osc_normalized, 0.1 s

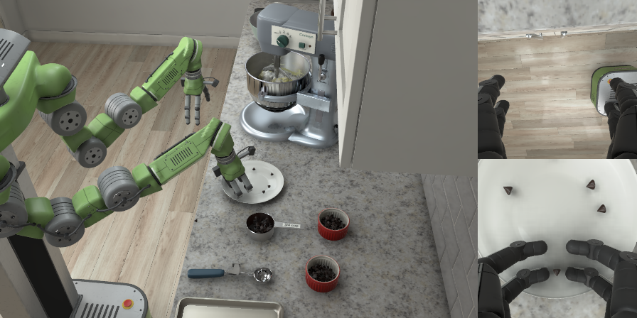R 620 168 13, 21 14 -97, 56 -83 0, 20, tips 19 -18 130, 18 18 131, -18 17 130, -18 -18 130. L 416 550 32, 3 1 -100, -9 -100 -2, 126, tips 18 74 147, 18 -74 147, -18 -74 147, -18 74 147. Camera 792 -962 1136, -11 74 -66, 99 12 -3

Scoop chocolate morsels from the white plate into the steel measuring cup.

[0.000, 0.000, 0.000, 0.000, 0.000, 0.000, 0.79, 0.000, 0.016, 0.000, 0.000, -0.015, 0.000, 0.000, -0.016, 0.000, 0.000, 0.013, 0.000, 0.000, 0.000, 0.000, 0.000, 0.000, 0.000, -1.00, 0.000, 0.000, 0.000, 0.000, 0.000, 0.000, 0.000, 0.000, 0.000, 0.000, 0.000, 0.000]
